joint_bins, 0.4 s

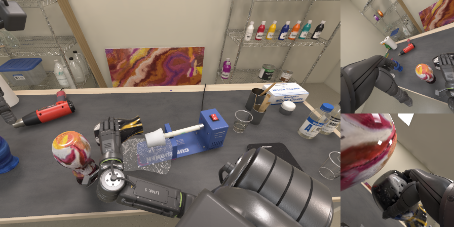R joints 5 12 -30 114 -71 -69 64, 531 -213 153, 66 -51 -55, 49 -26 83, 81, tips 12 -9 103, 17 96 99, 3 96 103, -11 95 99, -24 88 85. L joints 150 10 -115 99 -69 68 -101, 458 -37 436, 0 0 -100, -100 0 0, 81, tips 13 10 103, 18 -89 104, 3 -90 105, -11 -90 102, -24 -88 86. Torso joints 690. Camera 109 -63 607, 49 -56 -67, -75 -66 0

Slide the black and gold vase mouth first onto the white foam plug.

117 119 121 105 99 120 148 245 127 127 128 128 128 128 128 128 128 128 127 128 128 128 128 128 128 128 128 128 128 128 255 128 128 128 128 128 128 128 128 128 128 128 128 128 128 128 128
